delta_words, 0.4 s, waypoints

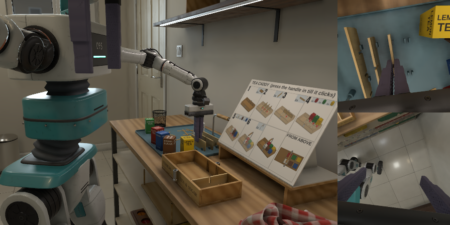R -114 15 455, 0 100 0, -11 0 -99, 128. L 143 386 1198, 0 100 0, -92 0 -39, 4. Base. Camera 432, 0 21 98, 100 -1 0

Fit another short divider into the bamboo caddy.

L left 8 up 106 near 19 ccw 12 close 4 B500500500
